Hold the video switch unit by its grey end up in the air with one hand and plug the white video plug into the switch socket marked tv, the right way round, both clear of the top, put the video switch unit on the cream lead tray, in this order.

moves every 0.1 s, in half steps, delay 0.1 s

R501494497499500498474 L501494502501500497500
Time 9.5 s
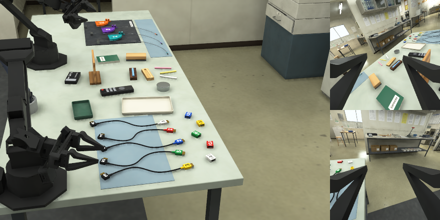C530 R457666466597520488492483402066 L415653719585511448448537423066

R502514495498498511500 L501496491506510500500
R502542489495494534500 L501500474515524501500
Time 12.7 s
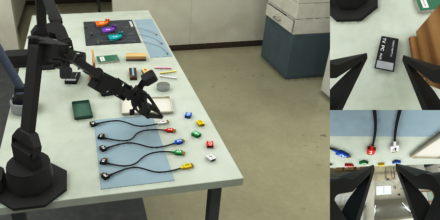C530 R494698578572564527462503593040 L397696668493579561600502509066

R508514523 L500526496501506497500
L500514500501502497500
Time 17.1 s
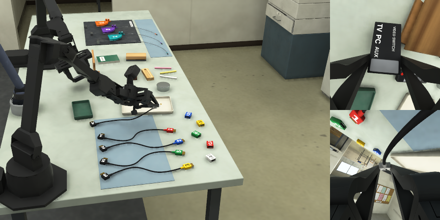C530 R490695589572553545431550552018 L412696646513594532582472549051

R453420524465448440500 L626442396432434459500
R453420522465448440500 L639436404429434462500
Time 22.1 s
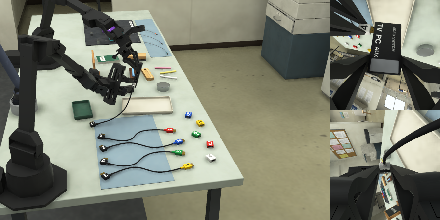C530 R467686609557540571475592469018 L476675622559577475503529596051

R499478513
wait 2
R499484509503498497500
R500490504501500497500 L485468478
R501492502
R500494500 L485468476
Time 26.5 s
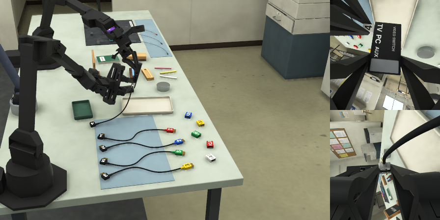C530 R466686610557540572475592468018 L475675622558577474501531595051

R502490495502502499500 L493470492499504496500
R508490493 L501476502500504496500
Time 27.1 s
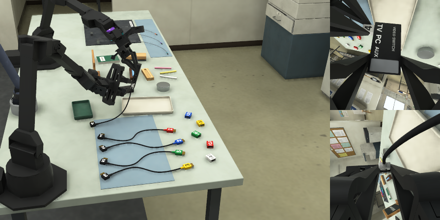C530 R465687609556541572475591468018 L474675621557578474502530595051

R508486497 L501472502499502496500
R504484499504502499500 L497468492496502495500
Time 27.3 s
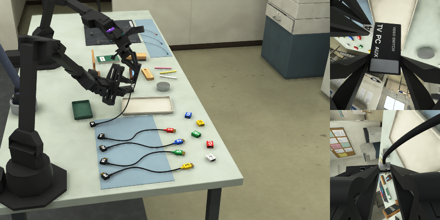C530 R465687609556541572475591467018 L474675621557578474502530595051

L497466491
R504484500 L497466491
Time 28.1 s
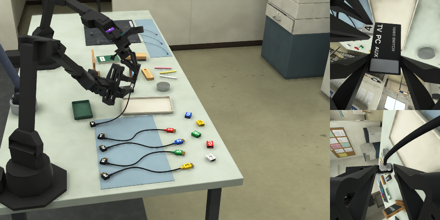C530 R465687609556541572475591467035 L474676620557578474503530595051

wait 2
R500472494506502498500
R493450486509502497500
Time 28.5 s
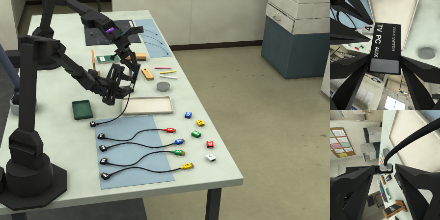C530 R465687609556541572475591467038 L474676620557578474503530595051

R483434470511502496500
R469418456
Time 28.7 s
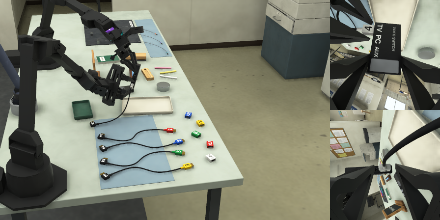C530 R465687609557542571475591467038 L474676620557578474503530595051

R457414441
R448416428
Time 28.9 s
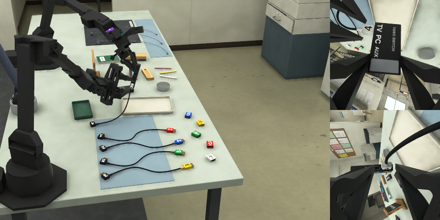C530 R463684606557540572475591468038 L474676620557578474503530595051

R447420421508500497500 L501472497489494500500
R453426419 L503482501480484510500
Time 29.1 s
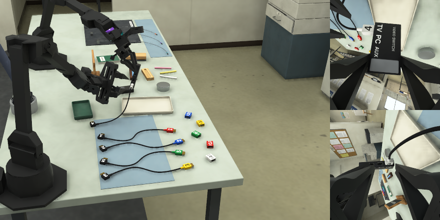C530 R460680601557540572476592469038 L474676620557578474503530595051

R462438427 L505496502468468523500
R471448438 L508512505456454537500
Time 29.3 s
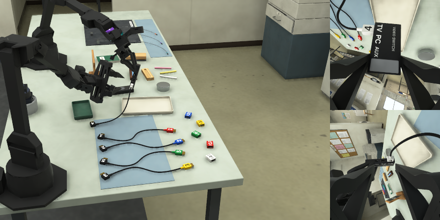C530 R456676595558539572476592469038 L473676620556578473500533595051

R477460455 L510526503449444547500
L507534502445438552500
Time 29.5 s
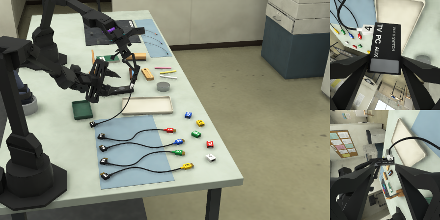C530 R454673590558539572476592469038 L473677621552580471487541590051

L508532499444436555500
R493478494 L509526497444436557500
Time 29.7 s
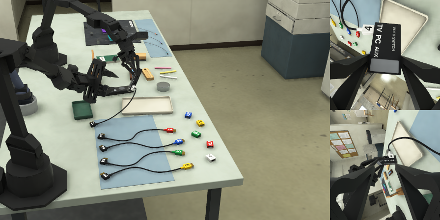C530 R452672587558539572476592470038 L474681621545583468466549581051

L511522494447436558500
L510516492448436560500
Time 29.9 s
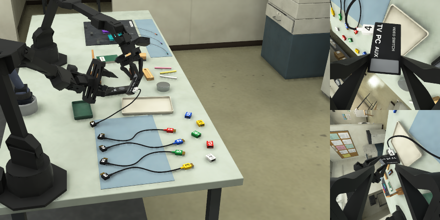C530 R452672587558539572476592470038 L474685621537585464445552566051

L509512490448436560500
R497480497 L511506490448436562500
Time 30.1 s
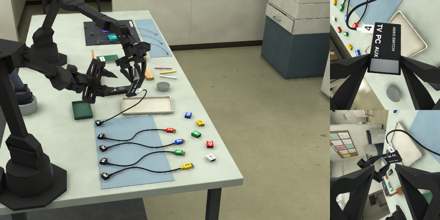C530 R452672587558539572476592470038 L474688620530586458427548548051

L513502489450438561500
R497478497506498498500 L517500489452440560500
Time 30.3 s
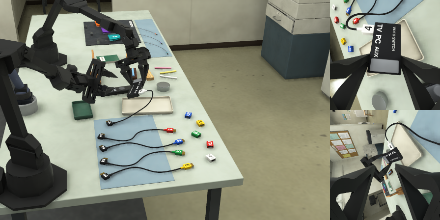C530 R452672587558539572476592470038 L474691620522585452412539528051

L516504492457450552500
L515514494468462540500
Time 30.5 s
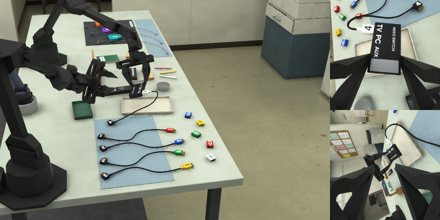C530 R452672587557539572476592469038 L474693619516582445404525509051

L511520496477476525500
L508520497
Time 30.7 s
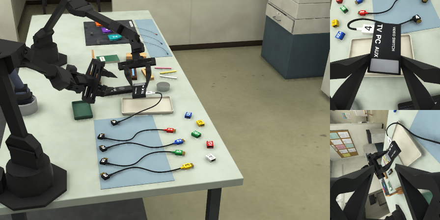C530 R452672587557539572476592469038 L475694619513580441401515498051

L506514498
hold
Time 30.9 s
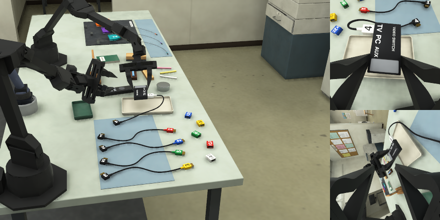C530 R452672587557539572476592469038 L476697619511577437401506491051

hold
hold
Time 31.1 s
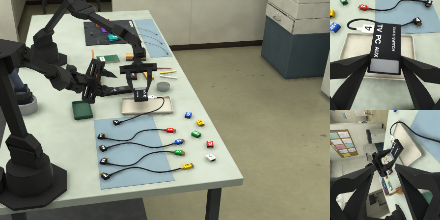C530 R452672587557539572476592469038 L476699619510577437401505490051

hold
L508498497497496499500
L509508495
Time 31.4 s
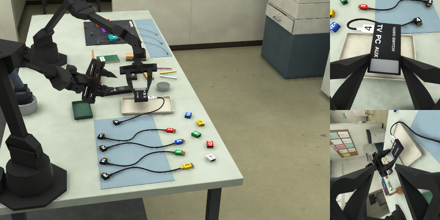C530 R452672587557539572476592469038 L476699619511577437401505489051

L511524496500494500500
L509536497501494502500
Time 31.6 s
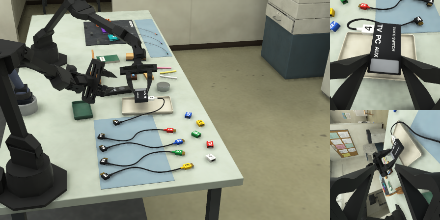C530 R452672587557539572476592469038 L476700619511577437401505489051

L506538498501496502500
L504532499
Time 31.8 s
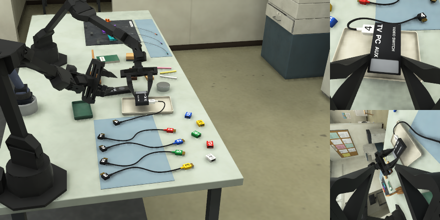C530 R452672587557539572476592469038 L476704619511578438401504487051

L501520497499500498500
L501510497
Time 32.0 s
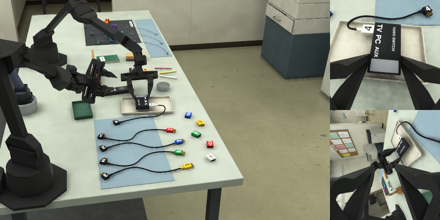C530 R452672587557539572476592469038 L476707619510578439401503487051

hold
hold
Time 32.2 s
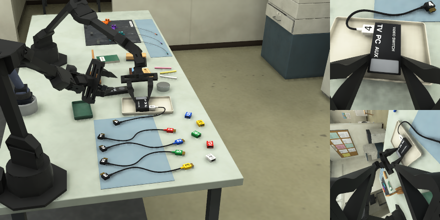C530 R452672587557539572476592469038 L476710619510578439401503487051

hold
L502500495
L506504493499502496500
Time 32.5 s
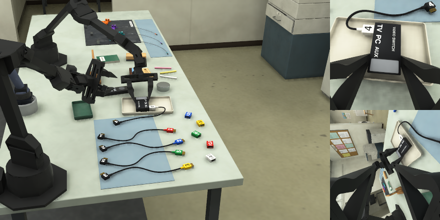C530 R452672587557539572476592469038 L476710619511578439401503487051

hold
L506504493500502496515
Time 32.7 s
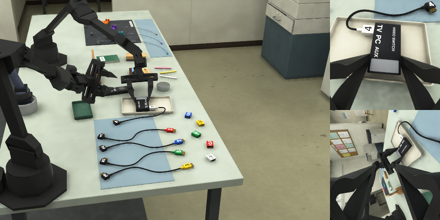C530 R452672587557539572476592469038 L476710619511578438401503487051

hold
L503502497501502497500
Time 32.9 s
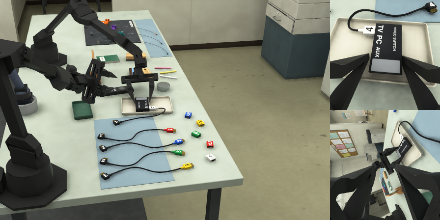C530 R452672587557539572476592469038 L477710619511578438401504487062

hold
L499500496
L500482500499500498500
L503460503497498497500
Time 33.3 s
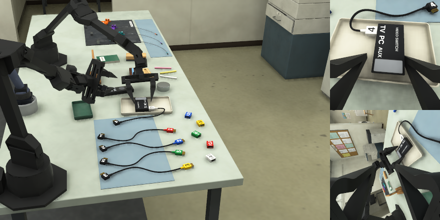C530 R452672587557539572476592469038 L477710619511578438401504487066

L503440503
L505420502496500495500
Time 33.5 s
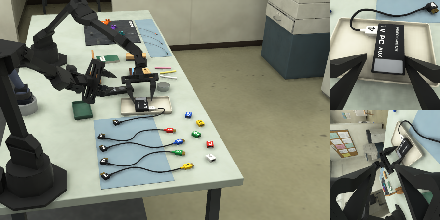C530 R452672587557539572476592469038 L477710619511578438401503486066

L502394512
L500366523
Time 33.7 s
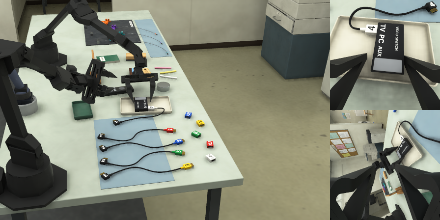C530 R452672587557539572476592469038 L476710619510579439401501486066

L502340535494500489500
L503338542
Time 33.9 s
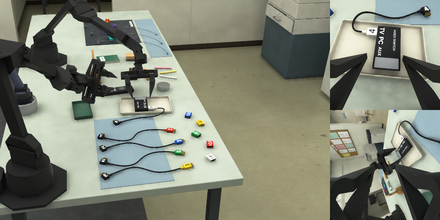C530 R452672587557539572476592469038 L476704621509579439401501487066

L503354537
L502376529
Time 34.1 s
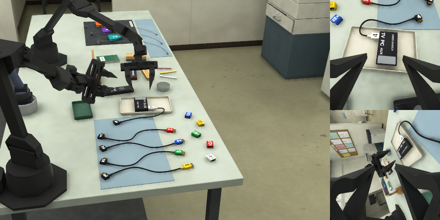C530 R452672587557539572476592469038 L476696624510579439401502487066

L501402519
hold
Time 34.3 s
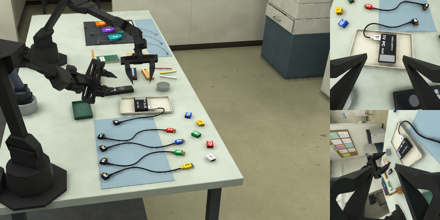C530 R452672587557539572476592469038 L476692626510578439401502487066

hold
hold
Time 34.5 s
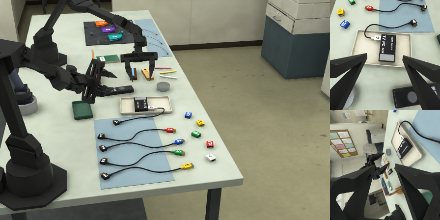C530 R452672587557539572476592469038 L476690627510578439401502487066

hold
hold
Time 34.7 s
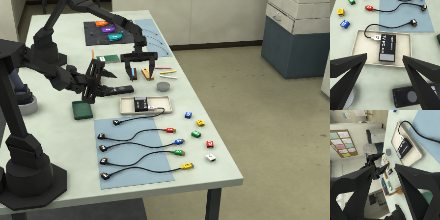C530 R452672587557539572476592469038 L476690627510579439401502487066

L503438501
hold
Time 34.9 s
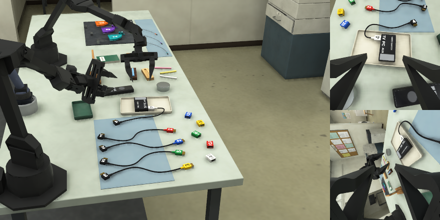C530 R452672587557539572476592469038 L476690627510579439401502487066

hold
hold
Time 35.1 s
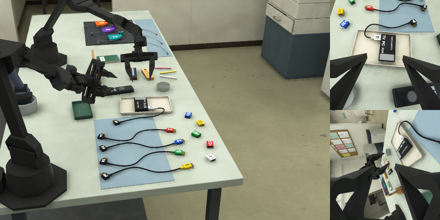C530 R451672587557539572476592469038 L476690627510579439401502487066

hold
hold
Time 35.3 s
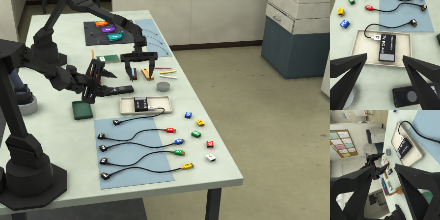C530 R451672587557539572476592469038 L476690627510579439401502487066

done
